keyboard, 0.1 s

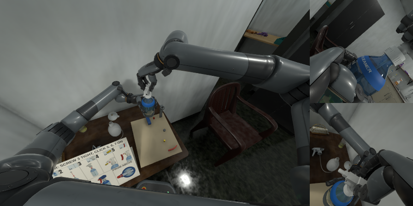R -36 320 376, 0 100 2, -95 0 32, 11, tips 17 30 123, 24 58 124, 6 57 125, -13 50 121. L -25 449 369, 58 3 -82, -82 -1 -58, 64, tips 16 2 124, 26 -79 125, 6 -78 125, -16 -81 122. Base. Head 6 49. Camera 804, 0 75 66, 100 0 0

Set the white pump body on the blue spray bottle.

R> s1 e10 x11 L> x15
